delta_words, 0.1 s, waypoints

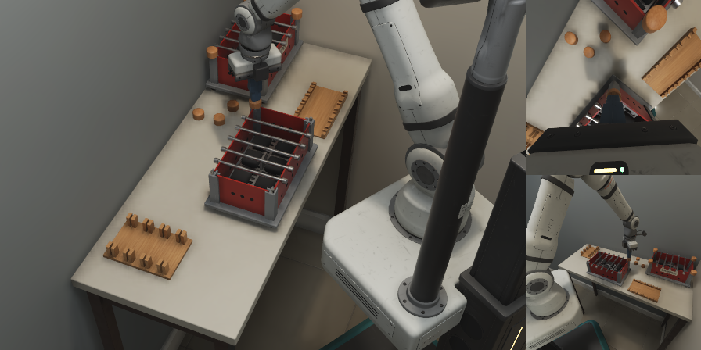R -16 1128 1298, -1 100 0, 92 0 39, 0. Base. Camera 1271, 0 73 68, 100 0 0

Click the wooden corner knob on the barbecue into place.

R left 6 up 10 away 12 tipaway 0 open 40 B499500500
